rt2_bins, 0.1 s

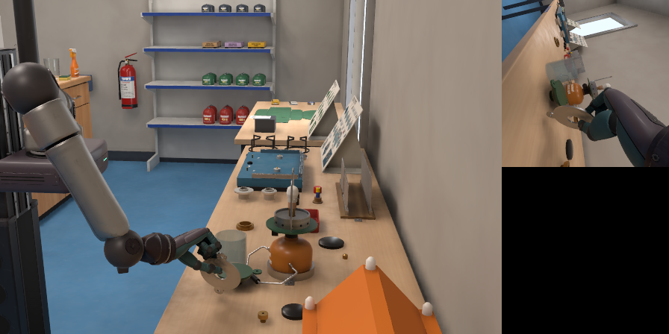R 505 -201 90, 73 16 -66, 20 88 43, 0, tips 16 40 123, 17 53 124, 7 45 63, -10 43 56, -22 42 51. Base. Camera 679 -1325 632, -9 96 -27, 100 9 0

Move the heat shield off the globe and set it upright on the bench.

0 127 128 126 135 125 116 254 128 128 128 128 128 128 128 128 128 128 128 128 128 128 128 128 128 128
